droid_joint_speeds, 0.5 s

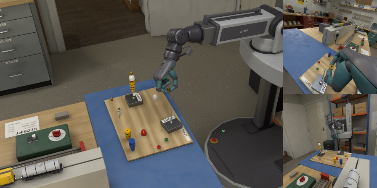R joints -8 100 36 24 -63 0, 643 184 184, -8 40 -91, 98 20 0, 0, tips 18 36 104, 19 60 104, 7 33 77, -8 29 70, -18 31 62. Torso joints 655. Base. Camera 1094 1246 1126, -23 -74 -63, -93 35 -7

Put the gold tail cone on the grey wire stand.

[-0.05, -0.03, -0.001, -0.02, 0.04, 0.05, 0.99, 0.000, 0.000, 0.000, 0.000, 0.000, 0.000, 0.000, 0.000, 0.000, 0.000, 0.000, 0.000, 0.000, 0.000, 0.000, 0.000, 0.000, 0.000, 0.000]
